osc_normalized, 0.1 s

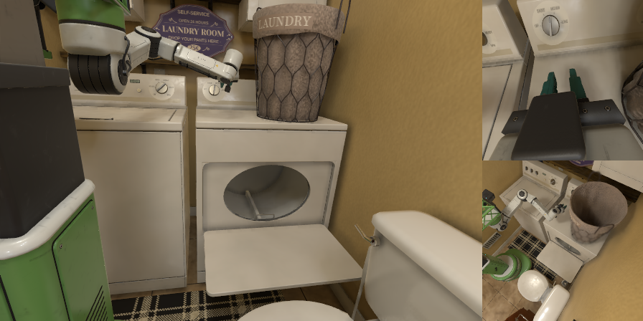R 901 -394 1074, 90 2 -45, 5 -100 5, 28. Camera -379 -248 1089, 93 -18 -31, -18 -98 5

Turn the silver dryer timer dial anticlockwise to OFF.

[0.145, 0.036, -0.010, 0.045, -0.019, -0.023, 0.41]
